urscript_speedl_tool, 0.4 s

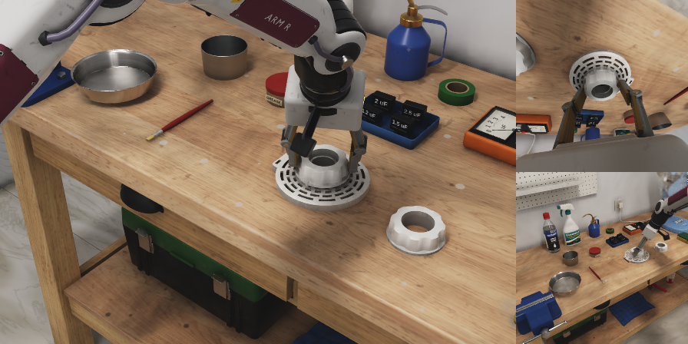R 93 636 894, 6 91 41, -99 -1 16, 74. Camera 685, 0 60 80, 100 0 0

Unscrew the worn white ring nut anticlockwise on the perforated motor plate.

speedl(in_tool([-0.013, -0.006, -0.018, -0.34, -0.01, -0.77]), a=5)
rq_move(142)
